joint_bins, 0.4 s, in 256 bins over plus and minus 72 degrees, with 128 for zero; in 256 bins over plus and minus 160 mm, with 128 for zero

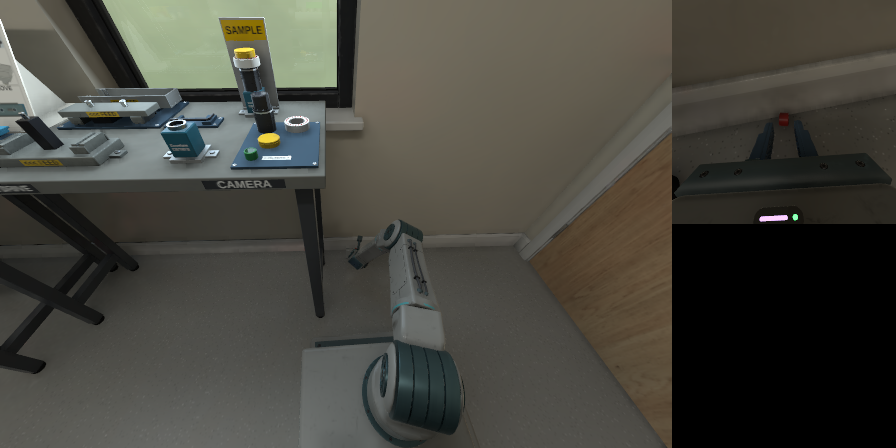R joints 16 95 24 74 17 -37 142, 727 -15 47, 72 -12 -68, -16 -99 1, 29. Torso joints 24. Base. Camera 3 145 1035, 69 -5 -73, -7 -100 0

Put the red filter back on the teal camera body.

125 136 127 110 132 136 124 66 128 128 128 128
